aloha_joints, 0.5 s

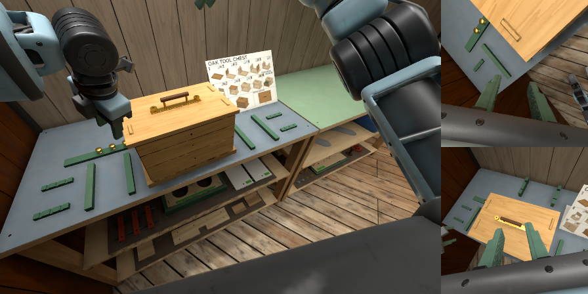R joints 117 12 -47 45 78 -89 -15, 658 -106 534, 47 52 -72, 75 -67 0, 34. L joints 131 27 -107 97 93 -92 21, 510 171 312, 25 29 -92, -65 -66 -38, 44. Torso joints 492. Base. Head -13 45. Camera 122 -21 578, 69 -16 -71, -22 -97 0
[2.285, 0.475, -1.876, 1.691, 1.622, -1.614, 0.367, 0.40, 2.048, 0.214, -0.824, 0.792, 1.355, -1.552, -0.258, 0.31, 0.492, 0.000, 0.000, 0.000, -0.224, 0.786]

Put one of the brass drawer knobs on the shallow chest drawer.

[2.284, 0.471, -1.876, 1.687, 1.622, -1.614, 0.367, 0.40, 2.047, 0.216, -0.823, 0.789, 1.355, -1.552, -0.261, 0.31, 0.492, 0.083, 0.055, -0.133, -0.222, 0.785]
